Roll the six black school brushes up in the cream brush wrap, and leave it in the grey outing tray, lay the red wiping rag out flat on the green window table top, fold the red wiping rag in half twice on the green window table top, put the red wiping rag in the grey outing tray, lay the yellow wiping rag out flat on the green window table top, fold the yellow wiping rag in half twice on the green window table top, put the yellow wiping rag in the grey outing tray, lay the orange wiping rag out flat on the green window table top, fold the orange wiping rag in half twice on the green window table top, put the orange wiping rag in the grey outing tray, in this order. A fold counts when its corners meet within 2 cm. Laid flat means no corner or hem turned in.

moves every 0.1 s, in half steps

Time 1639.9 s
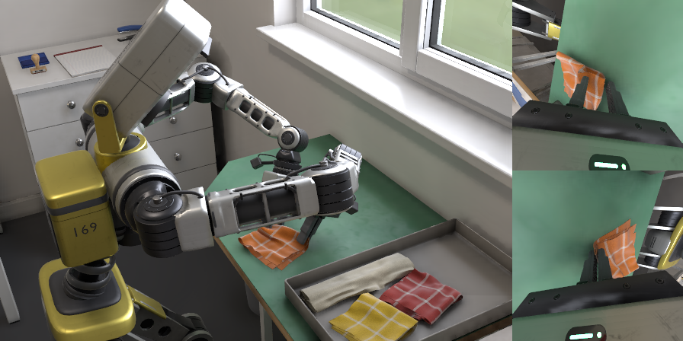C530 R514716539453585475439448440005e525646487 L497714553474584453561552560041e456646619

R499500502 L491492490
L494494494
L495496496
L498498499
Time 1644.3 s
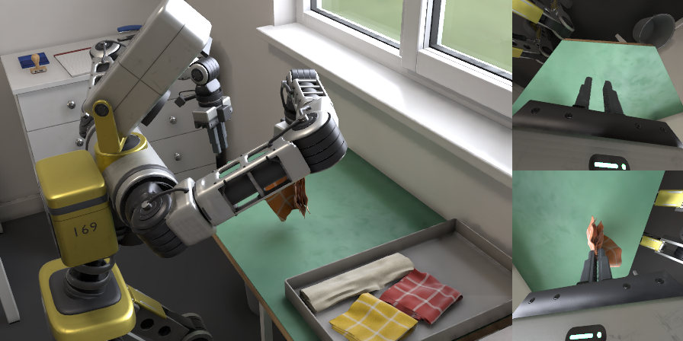C530 R512675555493600505426498433004e519618480 L464689608511599492548501588022e391634640

R490460524506502494500
R490462524506502494500
R490464524505502498500
R490466522504502501500
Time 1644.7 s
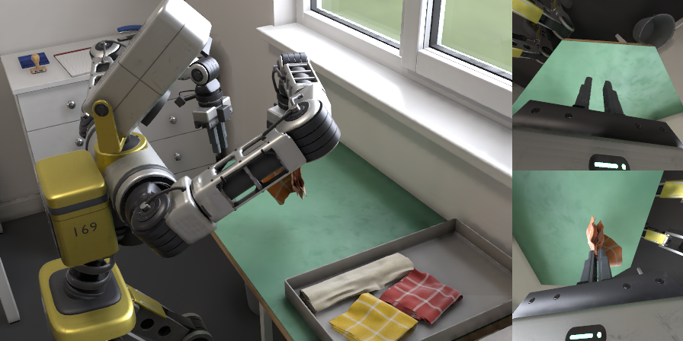C530 R510667560496600509425503434004e516614482 L464689608511599492548501588022e391634640

R490468524503502503500
R487468525504502501500
R487468527504502501500
R487470527504502501500
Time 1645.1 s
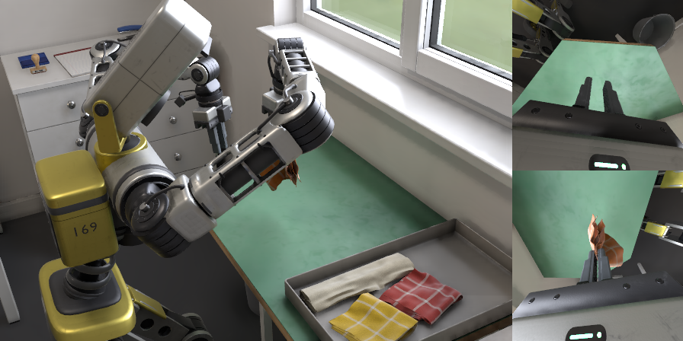C530 R507660565494599511424503435004e514612486 L464689608511599492548501588022e391634640

R487472527503502503500
R486472529503502503500
R485472531504502501500
R485474531504504501500
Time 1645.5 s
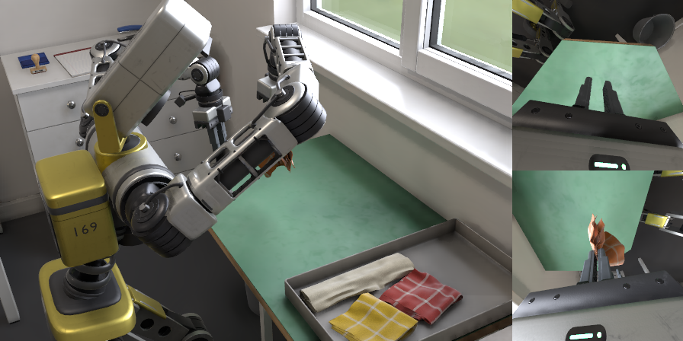C530 R504654571493599514423503437004e511610492 L464689608511599492548501588022e391634640

R483474530
R486476529504502501500
R492486518
R497496508
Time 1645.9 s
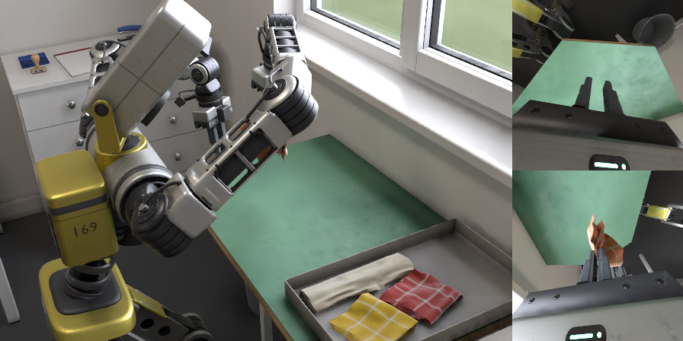C530 R501650576492599515422504438004e508609496 L464689608511599492548501588022e391634640

hold
R500500500
hold
hold
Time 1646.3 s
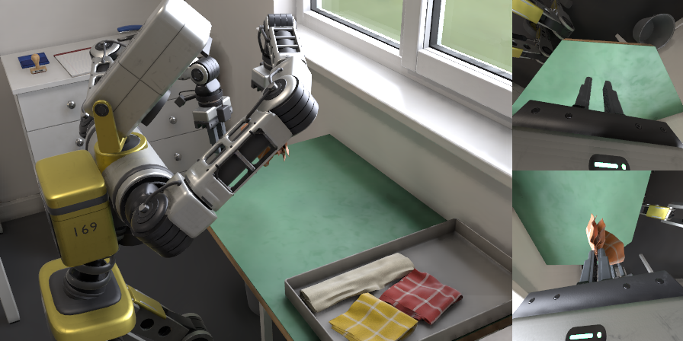C530 R501650576492598516422504438004e508609497 L464689608511599492548501588022e391634640

hold
hold
hold
hold
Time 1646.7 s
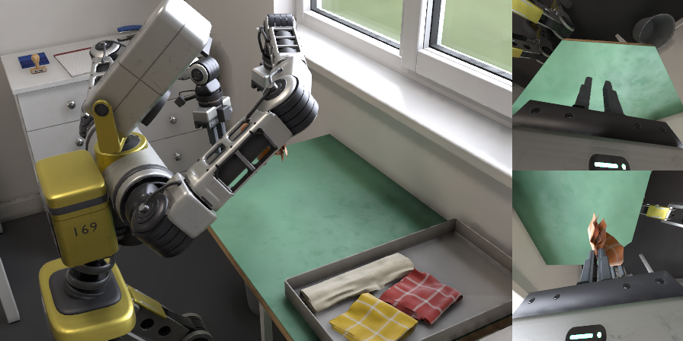C530 R501650576492598516422504438004e508609497 L464689608511599492548501588022e391634640

hold
hold
hold
hold
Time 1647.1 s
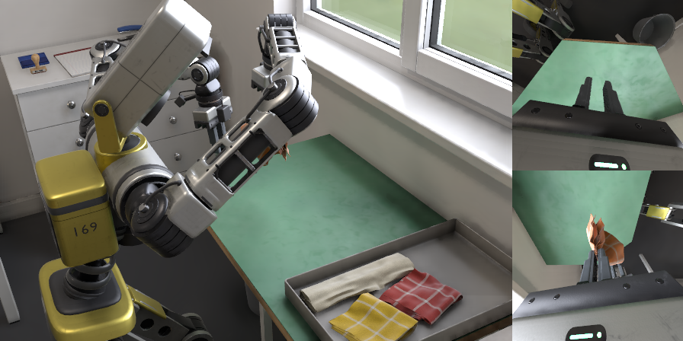C530 R501650576492598516422504438004e508609497 L464689608511599492548501588022e391634640

hold
hold
hold
hold
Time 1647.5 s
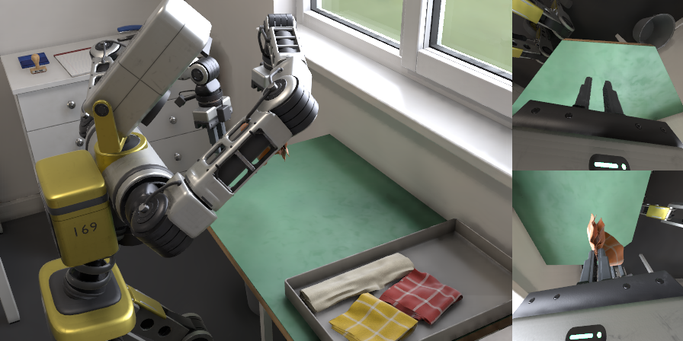C530 R501650576492598516422504438004e508609496 L464689608511599492548501588022e391634640

hold
hold
hold
hold
R488510479493498502500
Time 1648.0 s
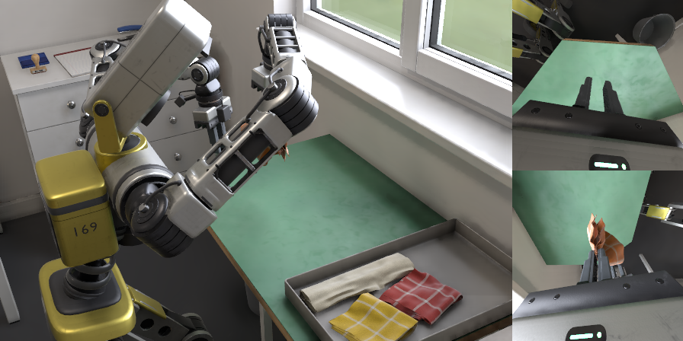C530 R501650576492598516422504438004e508609496 L464689608511599492548501588022e391634640

R474520457488498504500
R471526448485498506500e507494473
R473526449485496506500
R474528451485496506500
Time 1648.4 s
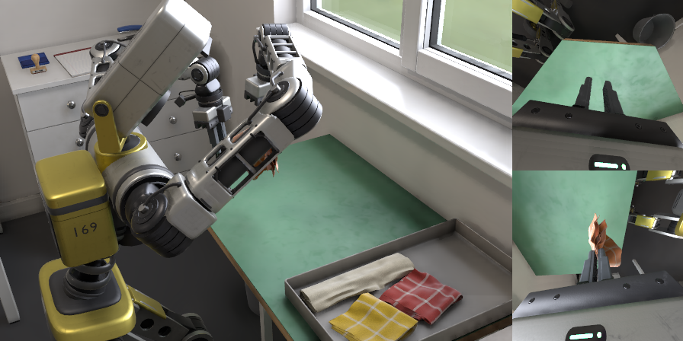C530 R496655566489599506423495436004e509608492 L464689608511599492548501588022e391634640

R474528451485496507500
R476528452485498507500
R478530454485498506500
R479532457485496506500
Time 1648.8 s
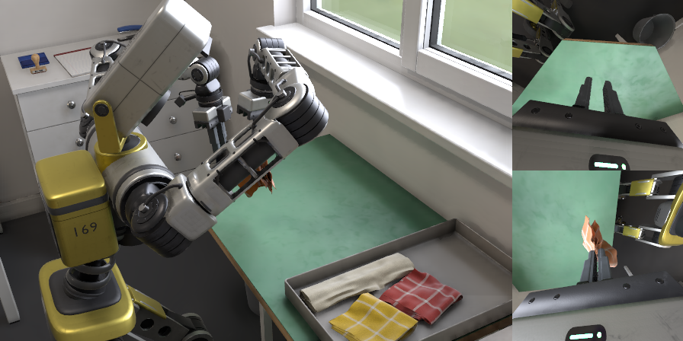C530 R491662556485599495425485436004e512609488 L464689608511599492548501588022e391634640

R481532457485496506500
R483530458485496506500
R484532459485496506500
R486534459487498508500
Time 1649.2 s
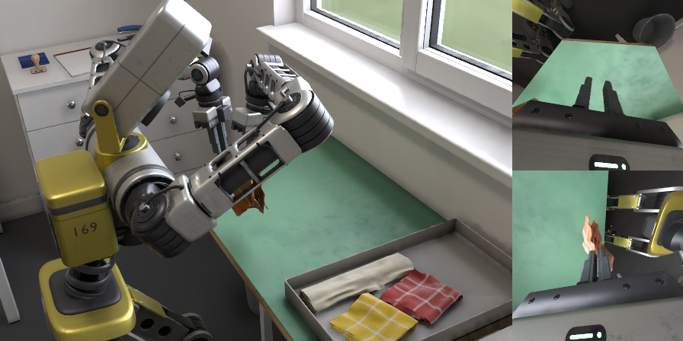C530 R487668547481597484428476435004e514611486 L464689608511599492548501588022e391634640

R486536459490500509500
R487538458493500508500
R488538456491500508500
R490540461490500509500
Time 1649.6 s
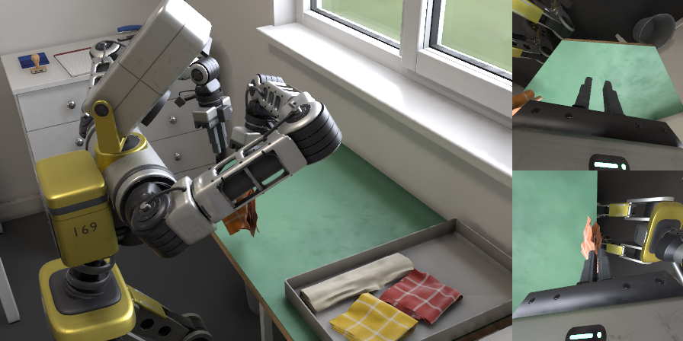C530 R484676538475594478429467437004e517615481 L464689608511599492548501588022e391634640

R491538465492500510500
R494538473492500510500
R498534482493500508500
R500534494493500508500
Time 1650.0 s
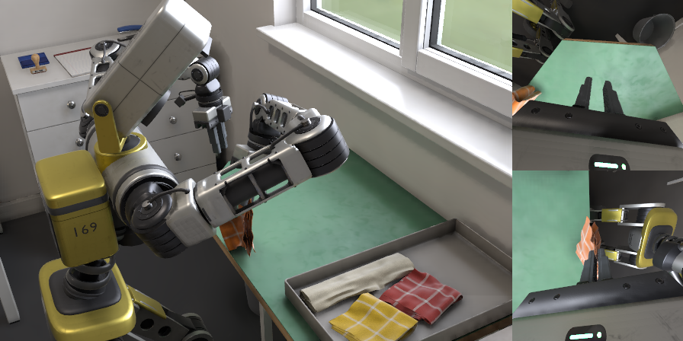C530 R483685532469591473432458440004e520620479 L464689608511599492548501588022e391634640

R506530502494500506500
R510528508494500506500
R515526511494500506500
R519524513494500506500
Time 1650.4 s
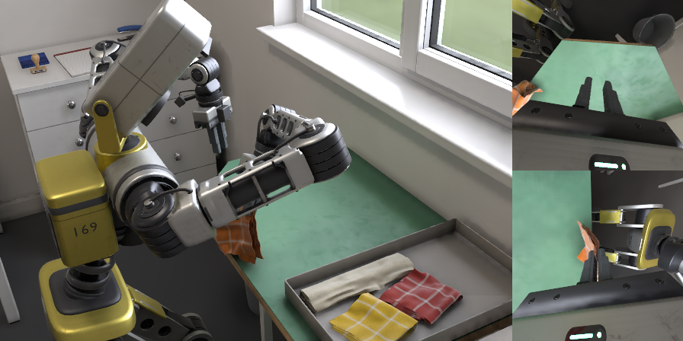C530 R485691533464588468434452442004e521625483 L464689608511599492548501588022e391634640

R521524513494500506500
R522526516494500506500
R522526516496500507500
R524526517496500507500
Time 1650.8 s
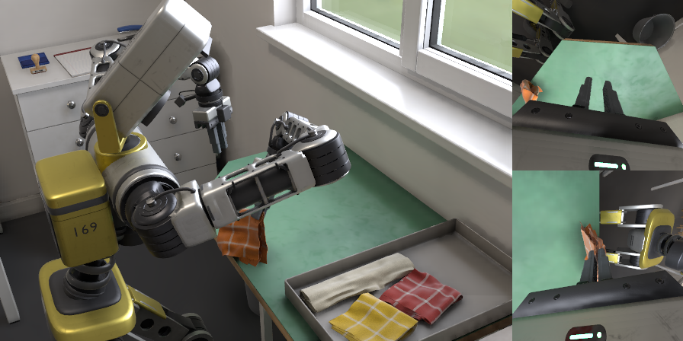C530 R490696537460584464437446444004e522631487 L464689608511599492548501588022e391634640

R525526519496500505500
R526528522494500504500
R528528524497500503500
R530528525497500503500
